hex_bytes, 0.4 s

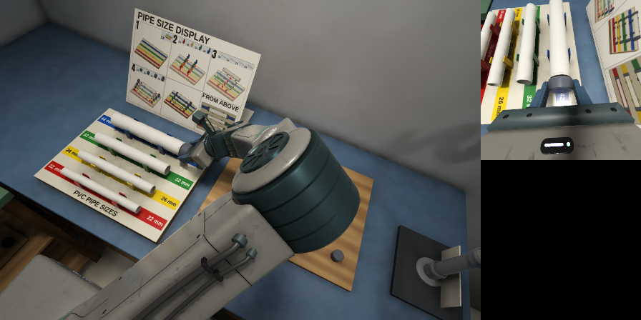R -96 628 433, -63 71 30, 43 0 90, 47. Base. Camera 1493, 8 83 55, 100 -9 0

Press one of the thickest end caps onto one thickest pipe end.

8567F9847800800800A9F800800800
